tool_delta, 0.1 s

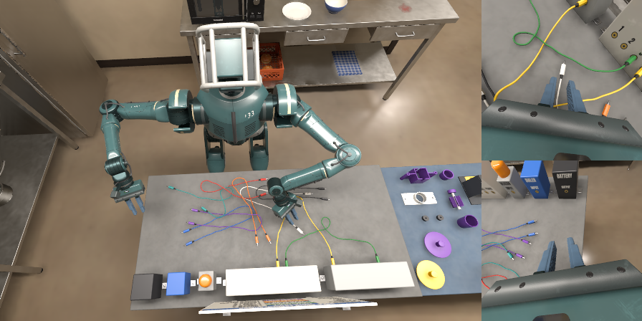R -442 983 270, 22 77 -60, -94 0 -34, 23. L 210 1098 255, 44 77 -46, -71 -1 -70, 22. Base. Camera 1159, -2 89 45, 100 2 0

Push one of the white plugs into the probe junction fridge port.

R500500500 L505500509500500500500
